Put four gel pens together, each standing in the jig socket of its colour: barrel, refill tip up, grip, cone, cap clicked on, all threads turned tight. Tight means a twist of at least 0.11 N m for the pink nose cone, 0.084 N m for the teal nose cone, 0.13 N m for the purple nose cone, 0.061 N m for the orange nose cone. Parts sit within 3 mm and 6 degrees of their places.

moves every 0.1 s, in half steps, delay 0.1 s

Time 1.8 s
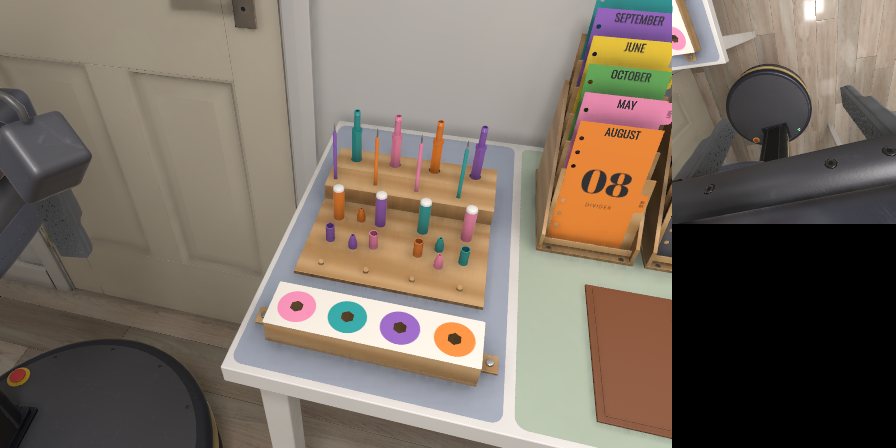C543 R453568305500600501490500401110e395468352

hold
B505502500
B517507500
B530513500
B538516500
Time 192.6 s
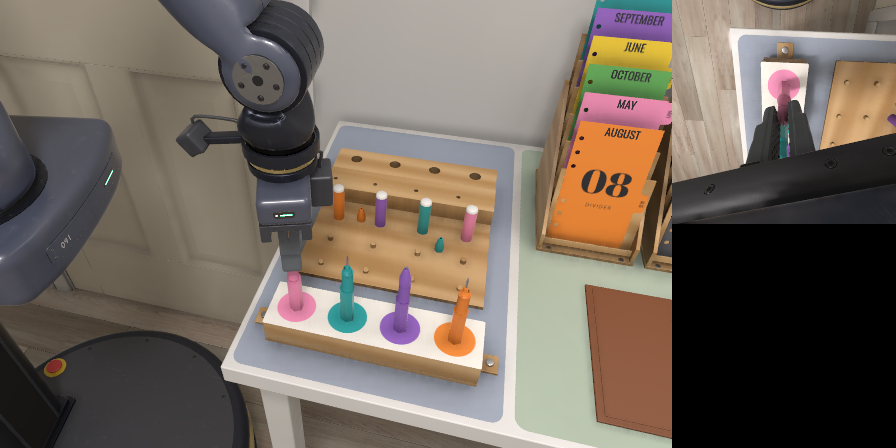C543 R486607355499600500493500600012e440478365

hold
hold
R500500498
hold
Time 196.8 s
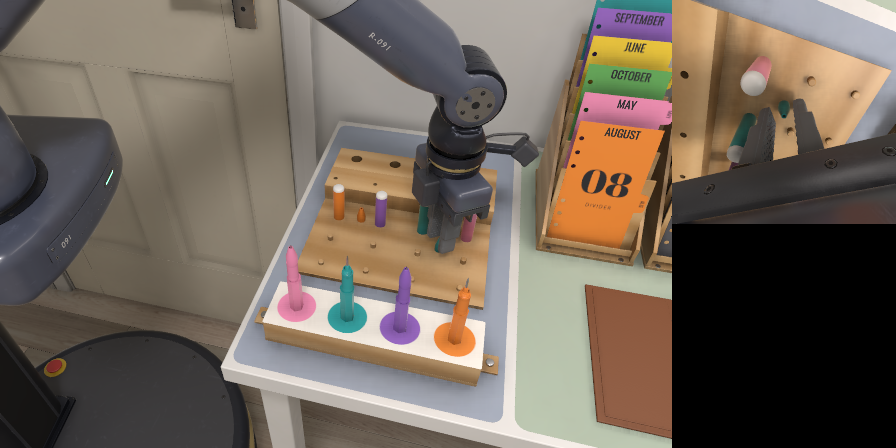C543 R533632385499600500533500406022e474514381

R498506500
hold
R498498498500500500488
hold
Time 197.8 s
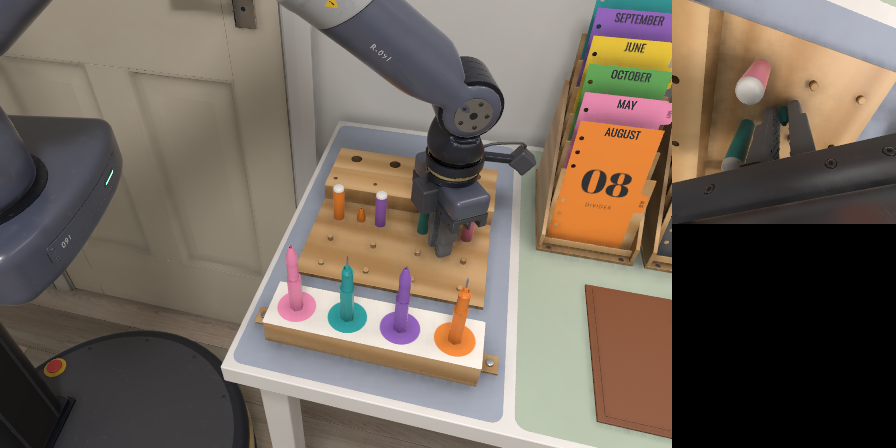C543 R533634385499600500533500406012e474515381

R483444482502486498500
R468432467502474500500
R456426454504464499500
R449428447506458499500
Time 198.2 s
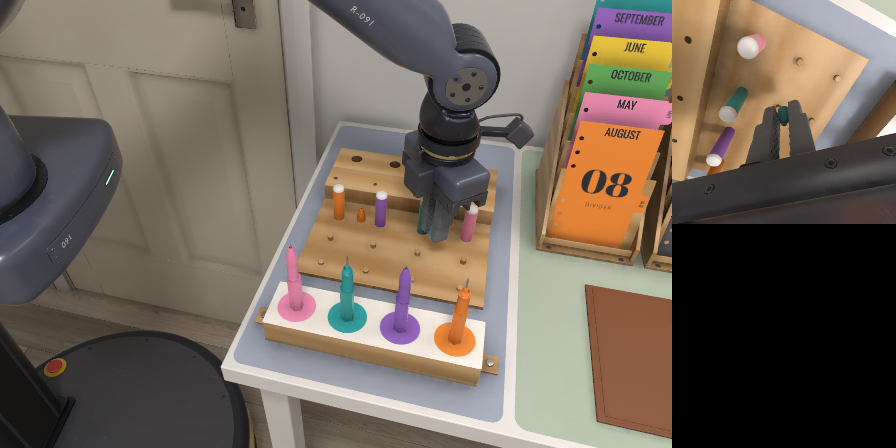C543 R529622380500600502545501411012e469506378

R447432446506454499500
R444434444506454497500
R444434444504454497500
R447436446504456497500
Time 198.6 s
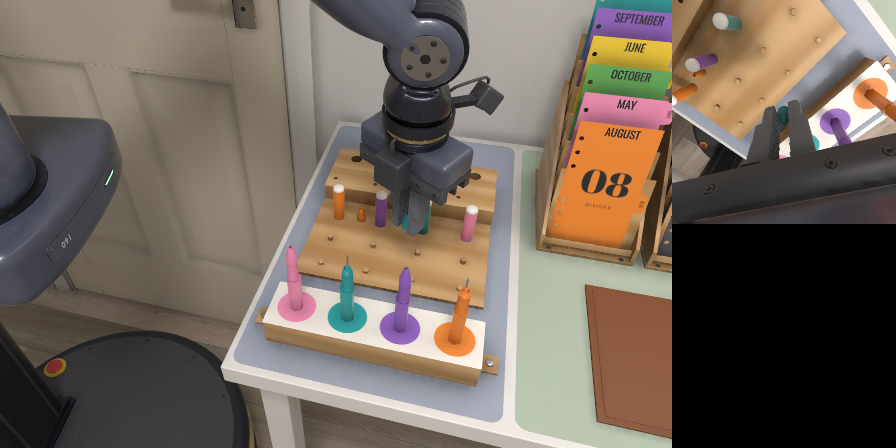C543 R517607368501600506573503431012e457491371

R447440446506456497500
R447448446506454497500
R451466449503454495500
R459488458503456495500
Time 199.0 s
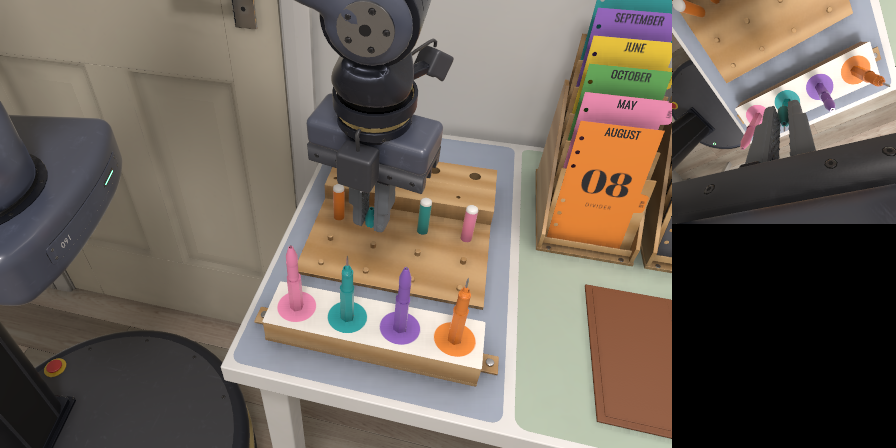C543 R506595356501599511592503460012e445481365

R472512474503462495500
R486528486503470495500
R493528495502484498500
R498520500
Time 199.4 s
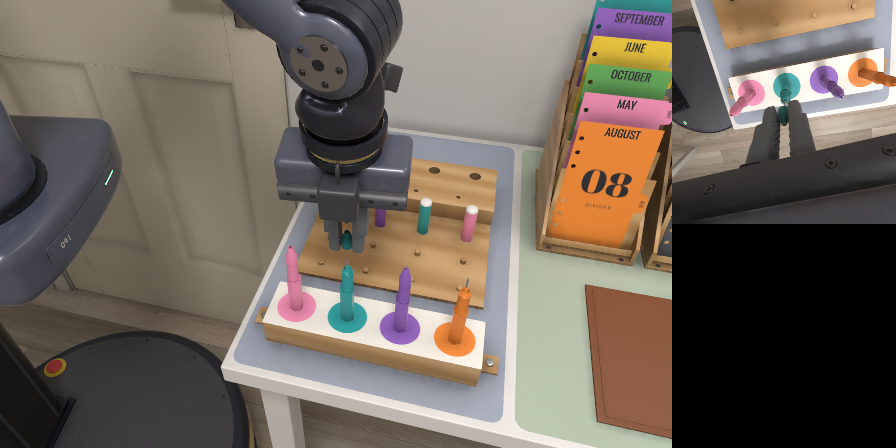C543 R501598351502599514599500485012e442480361

hold
R500502500
hold
hold
R498506500
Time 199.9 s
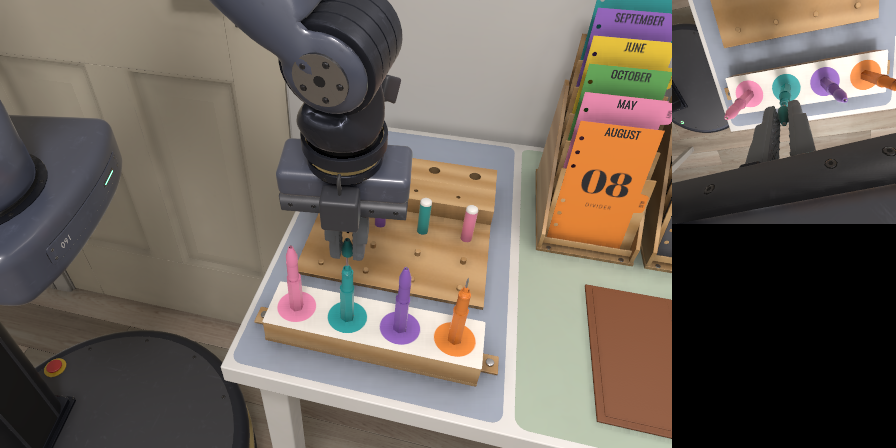C543 R501600351502599514599500485012e443481360

R498514500
R498518500
R498518498
R497516496
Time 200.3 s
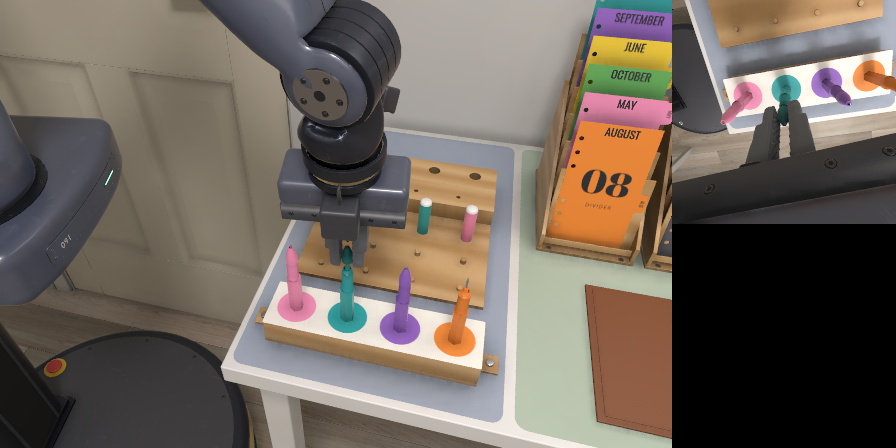C543 R501603351502599513599500485012e445482360

R497512492
R497508494500494498500
R497506496500484498500
R498502500499466496500
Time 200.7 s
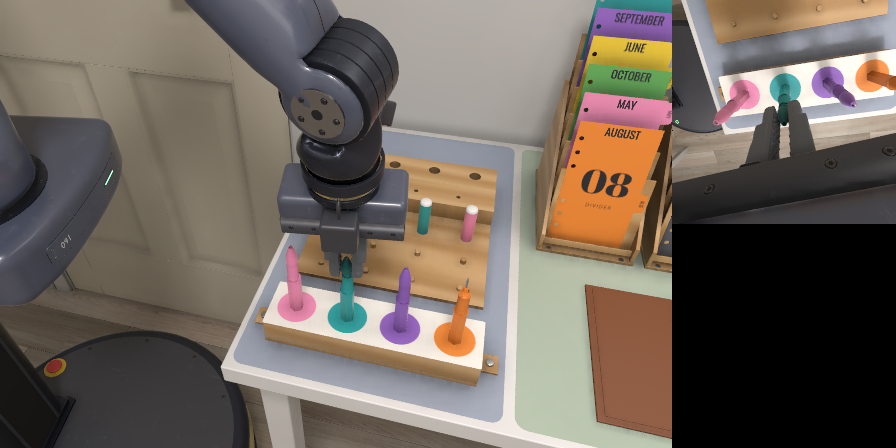C543 R501606350502599513599499489012e446484359

R498500502499446492500
R499500504498432490500
R501500506498424488500
R501500508498422488500
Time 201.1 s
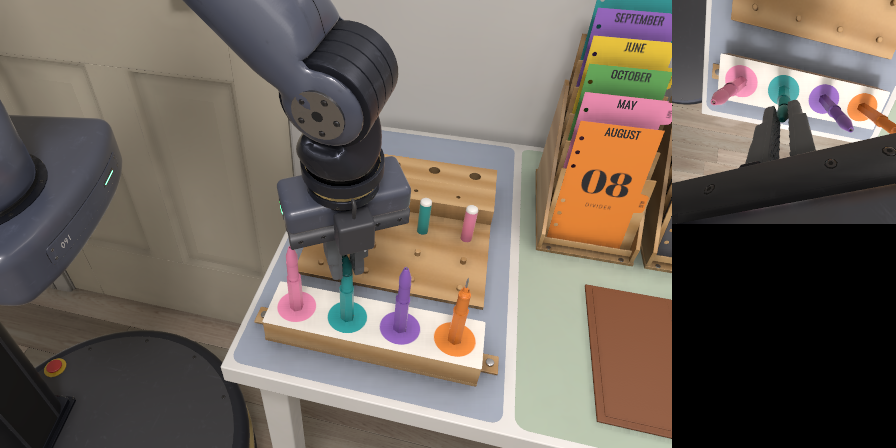C543 R501606351502599514595494531012e447484359

R499500508498422490500
R499500504497432492500
R498502500493444495500
R499502496484460499500
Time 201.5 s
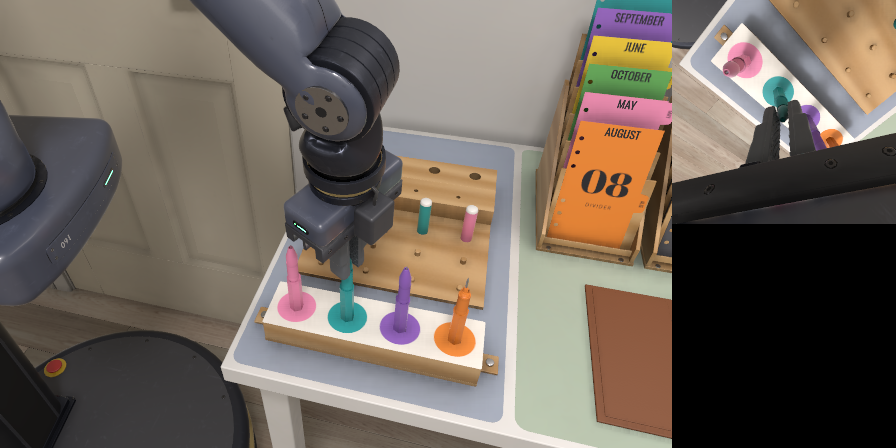C543 R501607352501599512564490576012e447484360

R499504494478472500500
R499502496484484501500
R498502498
hold
